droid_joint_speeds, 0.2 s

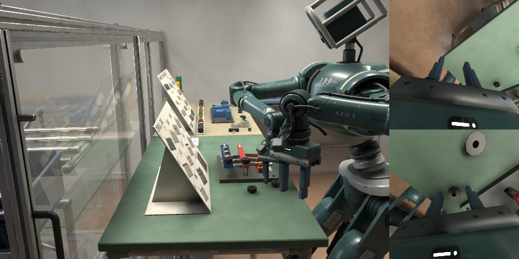R joints 86 2 -101 111 -98 81 51, 273 67 18, 0 1 -100, 86 -50 -1, 53. L joints 81 97 -74 128 96 -96 -110, 298 402 134, 0 0 -100, 63 -78 0, 46. Torso joints 377. Base. Camera 505 1224 493, 3 -97 -24, -100 -2 -4

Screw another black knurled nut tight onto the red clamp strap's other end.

[0.00, 0.01, 0.00, 0.02, -0.02, -0.01, 0.01, 0.88, 0.00, 0.00, 0.00, 0.00, 0.00, 0.00, 0.00, 0.59, 0.000, 0.000, 0.000, 0.00]
